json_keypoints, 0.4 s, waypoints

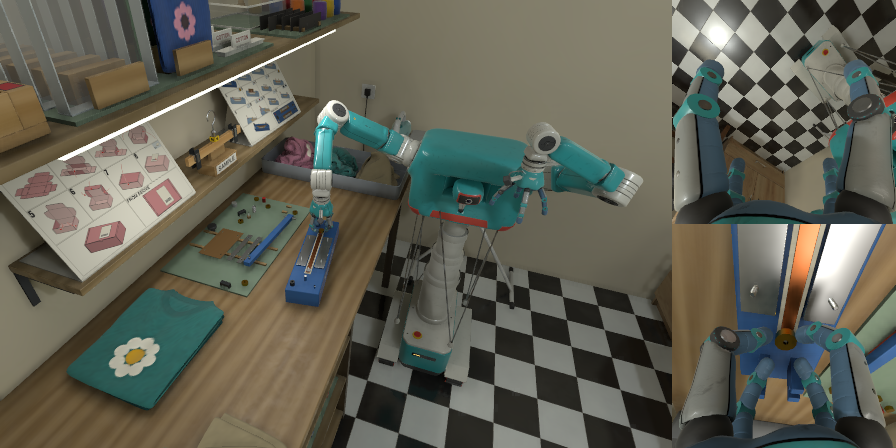R 381 -483 921, -13 -3 -99, -45 -89 8, 33, tips 0 -23 123, 24 0 123, 0 24 123, -23 0 123. L 399 132 1164, 1 0 -100, 0 -100 0, 126, tips 0 73 123, 73 0 123, 0 -73 123, -73 0 123. Base. Camera 1490 -102 1773, -78 -23 -58, -31 95 4
{"right": {"points": [396.6, -480.0, 1040.2, 393.3, -459.7, 919.0, 369.1, -507.0, 923.5], "thumb": [0.0, -23.2, 122.7], "index": [23.7, 0.0, 123.2], "middle": [0.0, 23.6, 123.5], "ring": [-22.8, 0.0, 122.7]}, "left": {"points": [398.2, 131.5, 1284.3, 399.0, 58.7, 1164.1, 398.9, 204.8, 1164.4], "thumb": [0.0, 72.7, 123.1], "index": [72.8, 0.0, 123.1], "middle": [0.0, -72.8, 123.1], "ring": [-72.8, 0.0, 123.1]}, "base": [0.0, 0.0, 0.000]}

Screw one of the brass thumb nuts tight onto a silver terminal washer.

{"right": {"points": [396.2, -481.2, 1037.4, 370.3, -459.4, 919.2, 392.1, -507.6, 917.4], "thumb": [0.0, -22.5, 122.6], "index": [23.2, 0.0, 123.2], "middle": [0.0, 23.4, 123.5], "ring": [-22.7, 0.0, 122.0]}, "left": {"points": [398.0, 131.0, 1284.3, 399.0, 58.3, 1164.1, 398.9, 204.4, 1164.5]}}
